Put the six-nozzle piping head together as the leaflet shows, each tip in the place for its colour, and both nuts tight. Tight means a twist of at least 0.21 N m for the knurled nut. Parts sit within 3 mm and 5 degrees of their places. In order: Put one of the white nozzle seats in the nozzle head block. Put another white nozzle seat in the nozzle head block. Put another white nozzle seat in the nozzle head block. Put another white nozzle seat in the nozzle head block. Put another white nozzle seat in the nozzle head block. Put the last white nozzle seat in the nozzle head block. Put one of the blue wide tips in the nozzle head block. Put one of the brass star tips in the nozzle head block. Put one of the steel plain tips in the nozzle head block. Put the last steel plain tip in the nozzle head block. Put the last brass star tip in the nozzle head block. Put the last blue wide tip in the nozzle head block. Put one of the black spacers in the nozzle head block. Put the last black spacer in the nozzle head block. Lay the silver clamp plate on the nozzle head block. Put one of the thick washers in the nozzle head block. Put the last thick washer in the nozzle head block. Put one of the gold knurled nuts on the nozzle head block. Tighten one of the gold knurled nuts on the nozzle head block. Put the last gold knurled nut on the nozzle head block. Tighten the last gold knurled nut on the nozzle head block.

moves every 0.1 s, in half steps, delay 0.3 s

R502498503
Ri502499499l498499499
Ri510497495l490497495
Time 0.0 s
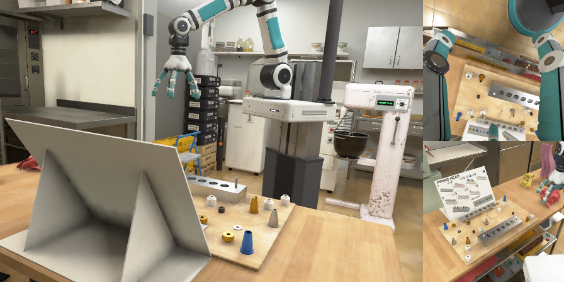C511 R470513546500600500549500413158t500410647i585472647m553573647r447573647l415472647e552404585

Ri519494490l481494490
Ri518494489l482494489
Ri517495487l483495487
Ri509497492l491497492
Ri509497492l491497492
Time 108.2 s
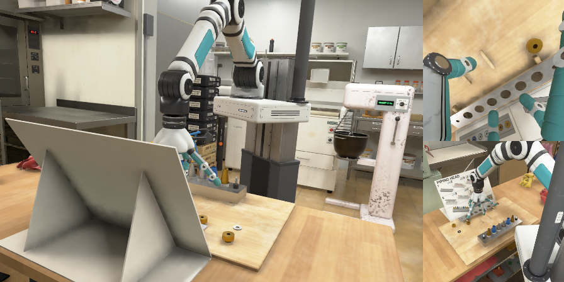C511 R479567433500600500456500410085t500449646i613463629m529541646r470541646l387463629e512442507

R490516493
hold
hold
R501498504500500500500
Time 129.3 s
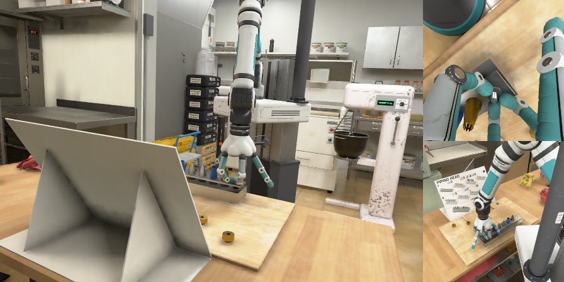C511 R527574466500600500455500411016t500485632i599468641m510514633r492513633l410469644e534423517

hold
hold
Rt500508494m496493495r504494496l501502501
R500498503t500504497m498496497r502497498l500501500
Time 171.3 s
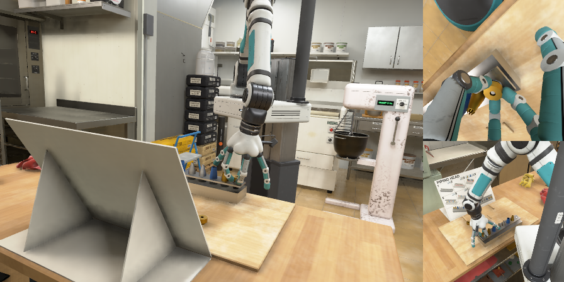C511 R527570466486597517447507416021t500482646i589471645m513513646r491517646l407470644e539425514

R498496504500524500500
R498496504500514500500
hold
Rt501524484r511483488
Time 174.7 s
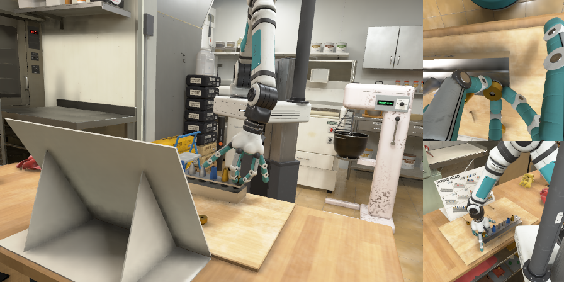C511 R527570466479597506502507400021t500482645i598468641m513512645r493517645l402468641e541422517

R497496502500536500500t500523485i497501501m483487488r505478487
R497496502500534500500i497501501r504477487l502501501
R497496502500532500500m483488488
R498496504500532500500t501523485l502500501
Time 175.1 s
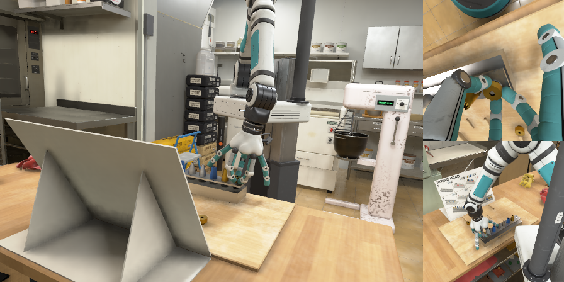C511 R527570466481598512475507403020t500482645i591470644m513512645r493517645l406470643e540424516

R498496504500532500500t501523485r503476488
R496496505500532500500
R496496505500530500500t501523485m483490489r502475487
R498496504501530502500
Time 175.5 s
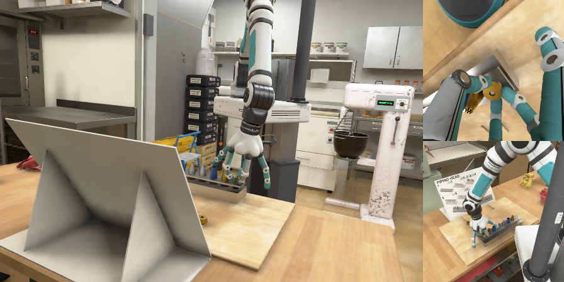C511 R527570466485598516452507412020t500482645i589471645m513512645r493517645l408470644e539425515

R498496504500528500500t501523485m480490488r506479487
R498496504500526500500
R498496504500516500500t501523485m478491488r509482487
hold
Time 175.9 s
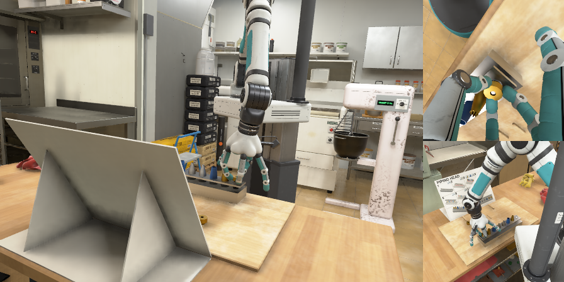C511 R527570466488597519434507425020t500482645i589471645m515511645r487513645l409470645e538426514

Rt501523485m477492488r510482488
Rt501523485
Rt501518489m484491491r508486491
R500496503501502502500t500506497m494497498r503495497
R500494503501504502500t500499500m499500500r499500500
Rm499501500r499500500
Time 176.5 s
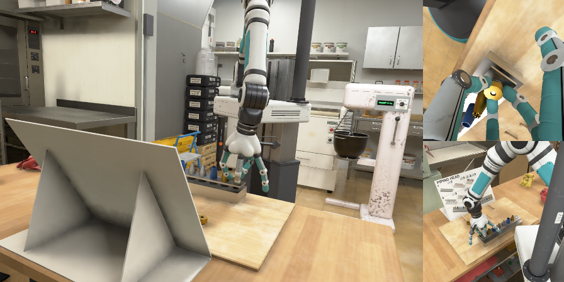C511 R527570466490598520428507431020t500482645i589471645m515511645r488514645l409470645e537426514

R501498502500498500500t500500499m499501499
R501498502500474500500t500500499m499501499r499500499
R502498503500448500500t500498499m500503499r498502499
R505498504500428500500t500497500m501503500r498503500
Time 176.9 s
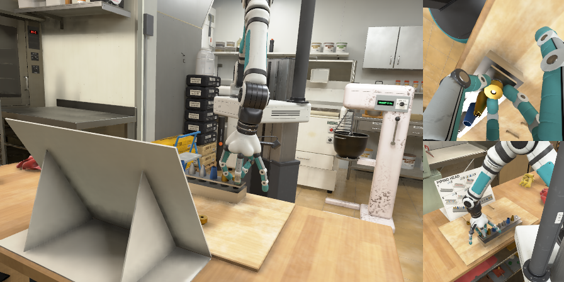C511 R527569466490597520427507432024t500480646i589471645m517512646r487515646l409470645e537426514

R504498505500416500500t500498500
R502498506500410500500i508497496m500503501r499502501l493498496
R502498506500412500500t500500501i524492484m497504501r501502501l478493484
R502500506500424500500t500503501i522493485m495501501r503499501
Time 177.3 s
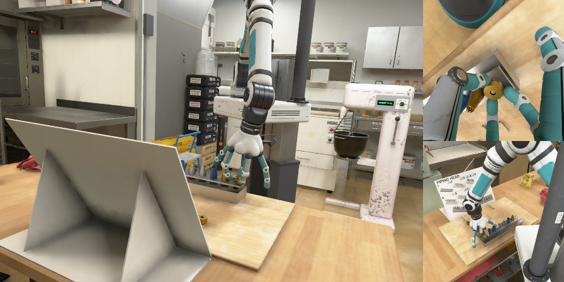C511 R527569466483597514462507408029t500477646i589471645m517515645r485517645l409470645e539425515

R501500504500438500500
R500500503500464500500t500505500m497498500r503497500
Rt500505500m497497500r501500500
Rt500500499m497497500
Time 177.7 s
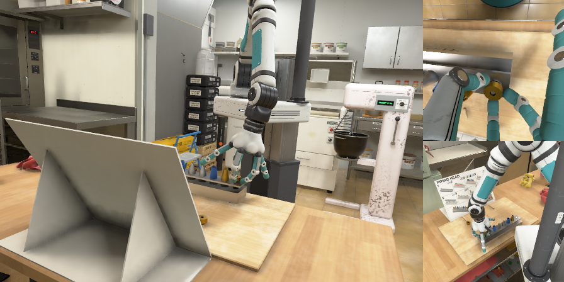C511 R527570466478597502523507403028t500478646i610464632m514518646r487518646l390464632e541422518

Rt500505497m498497498r503496497
Rt500514492i496501503m493491493r509488493l504502504
Rt500519489i494502505m491487491r511485491l506502505
Ri494502505l506502505
R501496502500502500500i494502505l506502505
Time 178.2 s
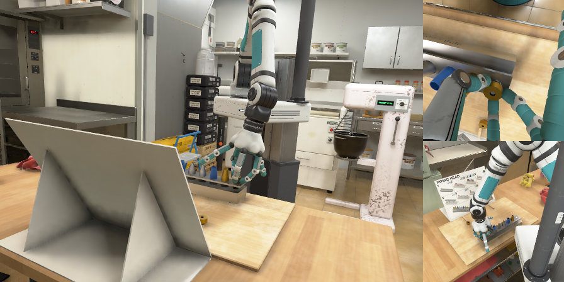C511 R527570466478597500533507406024t500480646i612463629m512516647r487517647l387463629e542421519

R501496502500518500500t500520488i494502505m490486491r512485490l506502505
R500496500500532500500t500523486i494502504m489485489r513483488l506502504
R498496501500538500500t500524485i494502504m487484488r513482487l506502504
R501496502498540501500t500524484i494502504m485485487r511481487l506502504
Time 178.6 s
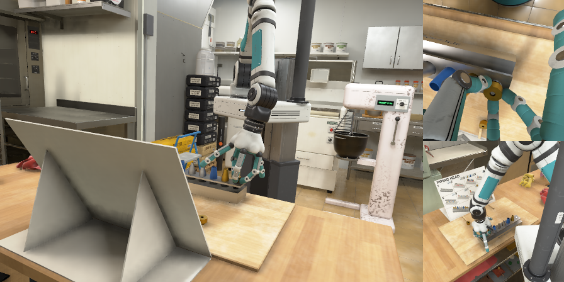C511 R527570466478597500532507406021t500482646i606465635m511515646r488516646l394466635e542421519

R501496502498540501500i494502504l507502504
R500496500500538500500i493502504m483487487r508480487l507502504
R500496500500536500500m482488488l506502503
R498496501500536500500i497501502m481489488r505478488l505502503
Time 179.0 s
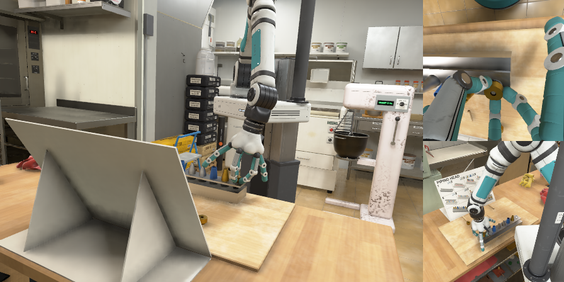C511 R527570466478597506506507400021t500483646i598468640m514513645r492517646l401468640e541422517

R498496501500536500500i497501501m479490488
R500496500500534500500
R500496500500534500500t501524484i499501500m478491488r503477488
R498496501500534500500t501524484i499501500m477491488
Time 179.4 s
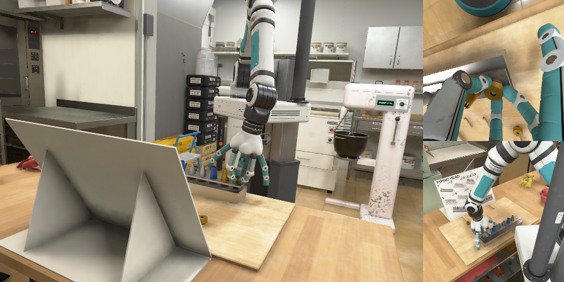C511 R527570466480597511478507403021t500482646i592470644m516511645r494517645l409470644e540424516

R498496501500534500500t501524484r502477488
R498496501498532501500t501524484m476492488
R497496502498530501500t502525483m476493488r502476487
R494496505500530500500t502524484m479495490r503475487
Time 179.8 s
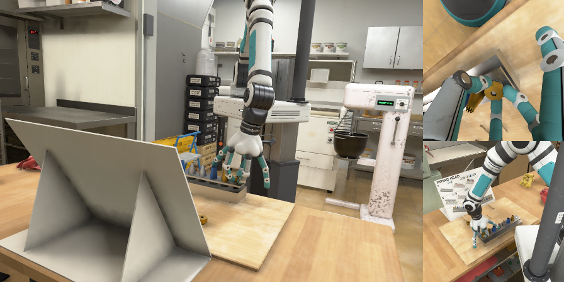C511 R527570466484597516455507411021t500482646i590471645m516511645r494517645l411471645e539425515

R492496506502528499500t502523484r504474486
R492496509500526500500t502523484m479497491r503473486
R493496508500516500500t502524484
R493498508501506502500t502524484m478498491r502472485
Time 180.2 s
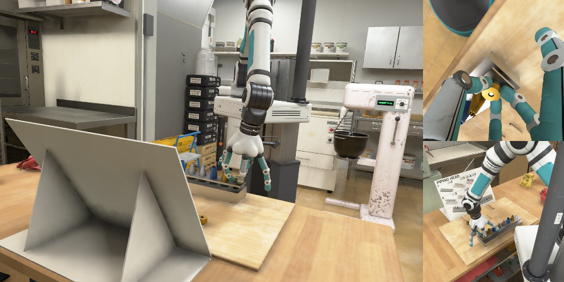C511 R528570465488598518436507423019t500483645i589471645m513509644r492518646l411471645e538426514

Rt502524484r501472485
Rt503524484m478498491r501471485
R493498510t502519488m487495493r504478489
R494496509502502499500t501507496m500495498r501493497
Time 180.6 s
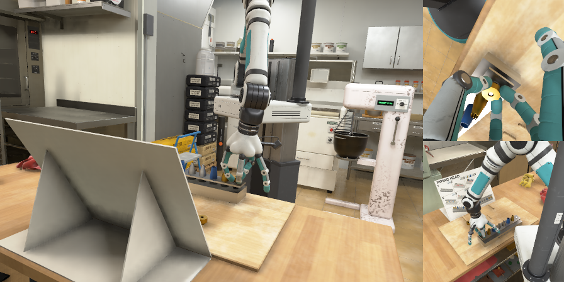C511 R528570465490598520428507431019t500483646i589471645m513509644r493518645l411471645e538426514

Rt500501500m504496500r499501500
R496498508501502502500t500500499m502498499
R498498507501498502500t500501499m502498499r498501500
R502500506500480500500t500501499m501498499r498501500
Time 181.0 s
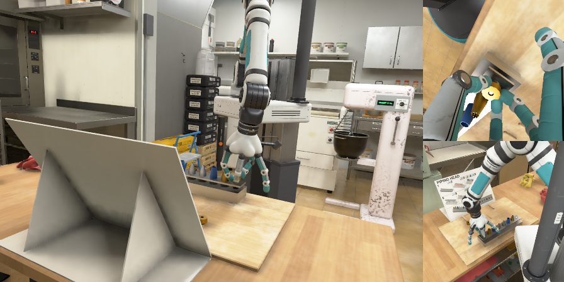C511 R527569465491598520428507431020t500482646i589471645m509514645r494518645l411471645e537426514

R502500506500458500500t500499499i502499499m502500499r497503500l498499499
R502500506501440502500t500497499m503501499r497503500
R504498505501428502500t500497499
R504498505500424500500m502500499
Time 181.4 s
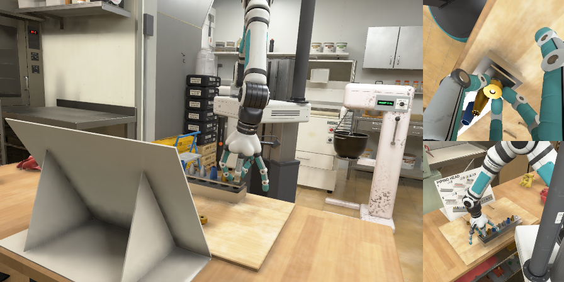C511 R527569466489598519431507428024t500479647i589471645m514513645r493519645l411471645e538426514

R501498504500426500500t500500501i523493485m500506502r496498501l478493484
R501500504500436500500t500503501m499507502r498495501
R501500504500450500500
R501498502500472500500t500505500r501496500
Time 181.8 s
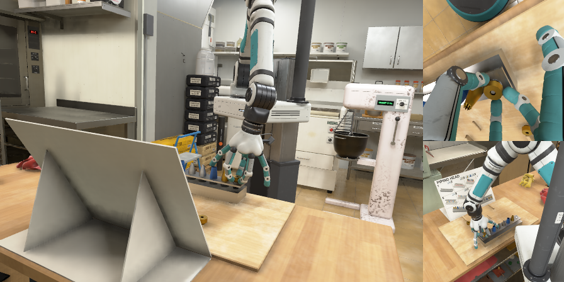C511 R527569466481597512476507403030t500476645i590471644m516514644r490522645l409470645e540424516

Rt500505500r502496500
Rt500503500r499500500
R500498503t500509495i499500501m496494497r505493496l502501502
Rt500518488i496501503m490487492r511486490l504501504
